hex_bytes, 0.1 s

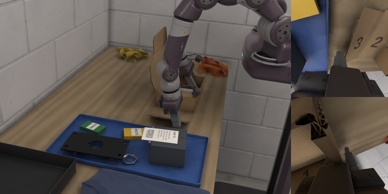R 272 648 1501, 53 84 4, 30 -24 92, 32. L 152 641 1114, 24 97 10, 29 -17 94, 0. Base. Camera 1476, 2 44 90, 100 -6 0

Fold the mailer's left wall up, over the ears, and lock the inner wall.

7FA7FD800800800800A797F58757CB7227F1821FFF800800800
